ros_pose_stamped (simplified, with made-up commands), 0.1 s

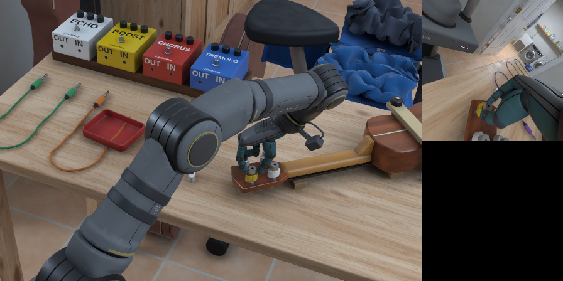R 485 5 77, 0 0 -100, -55 84 0, 8, tips 13 25 104, 13 53 106, 6 38 53. Base. Camera -300 -484 878, 62 47 -63, 63 -77 5
pose: {position: {x: 0.4853, y: 0.0047, z: 0.0768}, orientation: {x: 0.287, y: -0.958, z: 0.001, w: 0.000}}
gripper: {position: 0.0076}
thumb: {thumb_x: 0.0132, thumb_y: 0.0253, thumb_z: 0.1038}
index: {index_x: 0.0132, index_y: 0.0534, index_z: 0.1056}
middle: {middle_x: 0.0055, middle_y: 0.0377, middle_z: 0.0526}
base: {forward: 0.0000, left: 0.0000, turn_left: 0.000}

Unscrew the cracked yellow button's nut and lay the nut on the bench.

pose: {position: {x: 0.4849, y: 0.0041, z: 0.0776}, orientation: {x: 0.003, y: -1.000, z: 0.001, w: 0.001}}
gripper: {position: 0.0087}
thumb: {thumb_x: 0.0133, thumb_y: 0.0244, thumb_z: 0.1030}
index: {index_x: 0.0132, index_y: 0.0546, index_z: 0.1049}
middle: {middle_x: 0.0055, middle_y: 0.0377, middle_z: 0.0536}
base: {forward: -0.0001, left: 0.0000, turn_left: 0.000}
